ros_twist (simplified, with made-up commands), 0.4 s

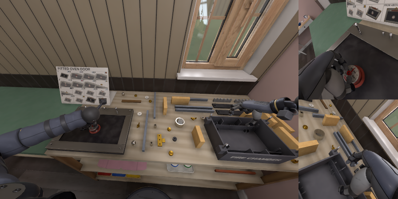R 508 -401 185, 0 0 -100, 82 57 0, 63, tips 15 8 124, 23 86 126, 6 86 125, -10 40 66, -21 39 60. L 427 411 55, 7 -1 -100, -18 -98 0, 9, tips 17 -30 106, 17 -64 108, 6 -43 73, -10 -41 62, -22 -40 57. Base. Head 8 42. Camera 133 12 599, 73 11 -67, 14 -99 0

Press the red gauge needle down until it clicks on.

right_twist: {linear: {x: 0.000, y: 0.000, z: 0.000}, angular: {x: 0.00, y: 0.00, z: 0.00}}
right_gripper: {position: 0.063}
right_thumb: {thumb_x: 0.000, thumb_y: 0.000, thumb_z: 0.000}
right_index: {index_x: 0.000, index_y: 0.000, index_z: 0.000}
right_middle: {middle_x: 0.000, middle_y: 0.000, middle_z: 0.000}
right_ring: {ring_x: 0.000, ring_y: 0.000, ring_z: 0.000}
right_little: {little_x: 0.000, little_y: 0.000, little_z: 0.000}
left_twist: {linear: {x: 0.000, y: 0.000, z: 0.004}, angular: {x: 0.02, y: 0.12, z: 0.00}}
left_gripper: {position: 0.009}
left_thumb: {thumb_x: 0.000, thumb_y: 0.000, thumb_z: 0.000}
left_index: {index_x: 0.000, index_y: 0.000, index_z: 0.000}
left_middle: {middle_x: 0.000, middle_y: 0.000, middle_z: 0.000}
left_ring: {ring_x: 0.000, ring_y: 0.000, ring_z: 0.006}
left_little: {little_x: 0.001, little_y: -0.001, little_z: 0.003}
cmd_vel: {linear: {x: 0.000, y: 0.000}, angular: {z: 0.000}}
head: {pan: 0.00, tilt: 0.00}
